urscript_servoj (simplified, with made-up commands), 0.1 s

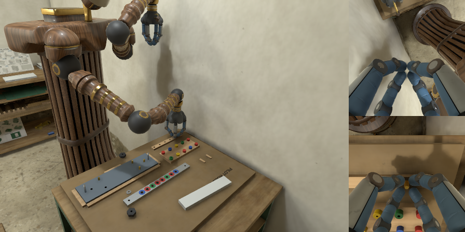R joints 8 64 -93 99 64 -91 71, 510 161 61, 0 0 -100, 93 36 0, 19, tips 0 -19 179, 19 0 180, 0 20 179, -19 0 180. L joints -61 107 31 135 -148 -112 -6, 289 253 621, 0 0 -100, 0 -100 0, 10, tips 0 14 179, 14 0 178, 0 -15 179, -14 1 178. Torso joints 416. Base. Camera 961 -1039 867, -32 83 -46, 92 38 4
right: servoj([0.1341, 1.1212, -1.6305, 1.7331, 1.1122, -1.5865, 1.2403])
right: rq_move(230)
right: set_thumb([0.000, -0.019, 0.179])
right: set_index([0.019, 0.000, 0.180])
right: set_middle([0.000, 0.020, 0.179])
right: set_ring([-0.019, 0.000, 0.180])
left: servoj([-1.0731, 1.8638, 0.5335, 2.3582, -2.5862, -1.9567, -0.0994])
left: rq_move(242)
left: set_thumb([0.000, 0.014, 0.179])
left: set_index([0.014, 0.000, 0.178])
left: set_middle([0.000, -0.015, 0.179])
left: set_ring([-0.014, 0.001, 0.178])
set_torso([0.416])
set_base([0.000, 0.000, 0.0000])

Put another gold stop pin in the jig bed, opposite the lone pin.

right: servoj([0.1345, 1.1167, -1.6327, 1.7282, 1.1081, -1.5826, 1.2362])
right: rq_move(242)
right: set_thumb([0.000, -0.014, 0.179])
right: set_index([0.012, 0.000, 0.179])
right: set_middle([0.000, 0.014, 0.178])
right: set_ring([-0.012, 0.000, 0.179])
left: set_index([0.015, 0.000, 0.179])
left: set_ring([-0.015, 0.000, 0.179])
set_base([0.000, 0.000, -0.0001])
